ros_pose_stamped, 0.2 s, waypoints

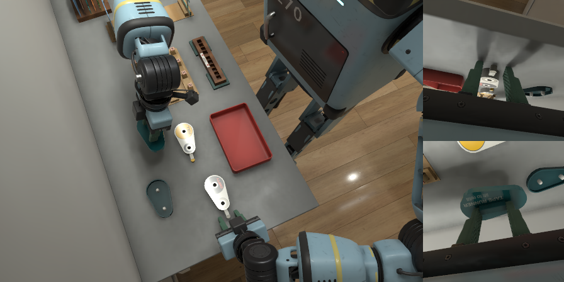R 477 -46 129, 26 -3 -96, 14 99 1, 41. L 412 233 17, -9 -63 -77, 99 -15 0, 34. Base. Camera 530 330 856, -21 -34 -92, -85 53 0
right_pose: {position: {x: 0.4765, y: -0.0463, z: 0.1292}, orientation: {x: 0.070, y: 0.989, z: -0.006, w: 0.133}}
right_gripper: {position: 0.0407}
left_pose: {position: {x: 0.4115, y: 0.2333, z: 0.0173}, orientation: {x: 0.714, y: 0.614, z: -0.255, w: 0.221}}
left_gripper: {position: 0.0343}
base: {forward: 0.0000, left: 0.0000, turn_left: 0.000}

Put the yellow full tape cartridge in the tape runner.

right_pose: {position: {x: 0.4766, y: -0.0463, z: 0.1293}, orientation: {x: 0.070, y: 0.989, z: -0.010, w: 0.134}}
right_gripper: {position: 0.0309}
left_pose: {position: {x: 0.4119, y: 0.2235, z: 0.0424}, orientation: {x: 0.710, y: 0.616, z: -0.258, w: 0.222}}
base: {forward: -0.0004, left: 0.0000, turn_left: 0.000}
